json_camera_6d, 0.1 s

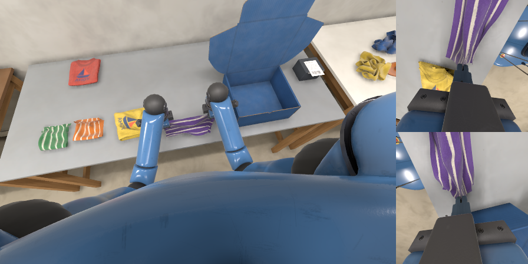R 63 -83 792, -3 25 97, -21 -95 24, 2. L -156 -38 773, -3 25 97, 25 94 -23, 2. Base. Camera 1594, 0 -40 -92
{"right": {"position": [0.063, -0.083, 0.792], "rotation": [-0.977, 0.195, -0.083, -0.209, -0.947, 0.243], "gripper": 0.002}, "left": {"position": [-0.156, -0.038, 0.773], "rotation": [0.967, -0.237, 0.093, 0.253, 0.939, -0.235], "gripper": 0.002}, "base": [0.000, 0.000, 0.000]}

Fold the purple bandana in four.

{"right": {"position": [0.066, -0.091, 0.770], "rotation": [-0.988, 0.133, -0.075, -0.145, -0.969, 0.201], "gripper": 0.004}, "left": {"position": [-0.155, -0.057, 0.755], "rotation": [0.981, -0.179, 0.075, 0.191, 0.962, -0.195], "gripper": 0.004}, "base": [0.000, 0.000, 0.000]}
